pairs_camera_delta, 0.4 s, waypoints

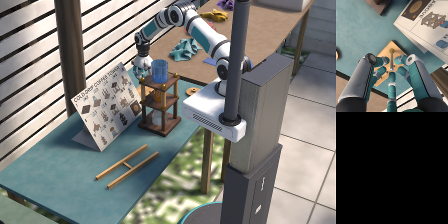R -134 -189 2455, 0 81 59, -72 -41 56, 30, tips 0 -23 147, 22 -7 147, 13 18 146, -13 19 146, -21 -7 146. Base. Camera 1438, 0 -81 -59

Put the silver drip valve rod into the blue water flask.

position x=+0 y=+1 z=+1 rotation rx=+0.1 ry=+0.0 rz=+0.0 grip=-4 thumb thumb_x=+0 thumb_y=+3 thumb_z=+0 index index_x=-4 index_y=+1 index_z=+0 middle middle_x=-2 middle_y=-2 middle_z=+0 ring ring_x=+1 ring_y=-2 ring_z=+0 little little_x=+2 little_y=+1 little_z=+0 | base forward=+0 left=+0 turn_left=+0.0
